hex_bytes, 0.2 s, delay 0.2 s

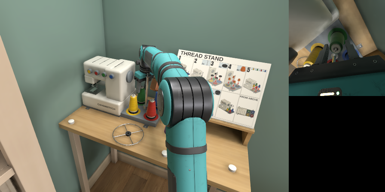R 7 512 936, -10 99 8, 73 2 68, 47. Base. Camera 632, 2 51 86, 100 -4 0

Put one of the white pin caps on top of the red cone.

8227F067180080080091C800800800
